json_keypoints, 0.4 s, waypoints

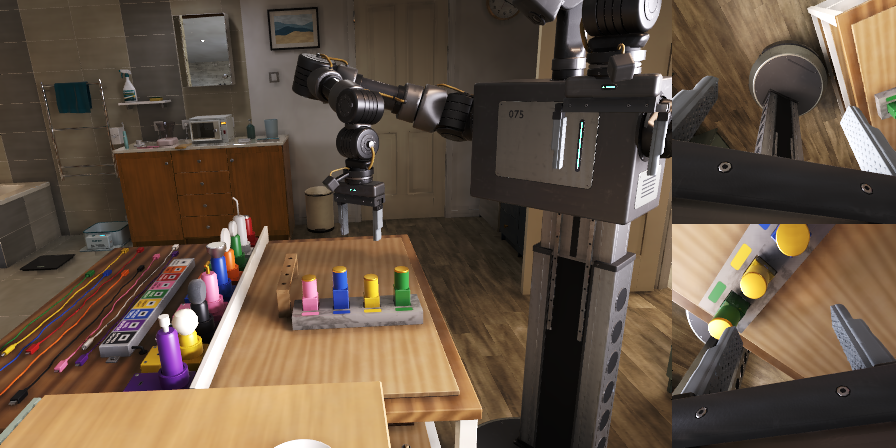R 390 -293 215, 0 0 -100, 25 -97 0, 80. L 379 220 433, 0 0 -100, 23 -97 0, 110. Base. Camera 1113 508 580, -60 -74 -30, -77 64 -5
{"right": {"points": [389.2, -292.8, 334.9, 377.3, -244.4, 214.9, 402.0, -341.0, 214.9]}, "left": {"points": [379.2, 219.7, 552.8, 394.6, 156.8, 432.7, 364.3, 283.3, 432.9]}, "base": [0.0, 0.0, 0.000]}

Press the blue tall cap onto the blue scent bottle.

{"right": {"points": [365.7, -290.4, 334.5, 353.3, -242.0, 214.6, 377.9, -338.6, 214.5]}, "left": {"points": [379.5, 220.1, 552.3, 395.0, 157.2, 432.2, 364.7, 283.6, 432.4]}, "base": [0.1, 0.0, 0.000]}
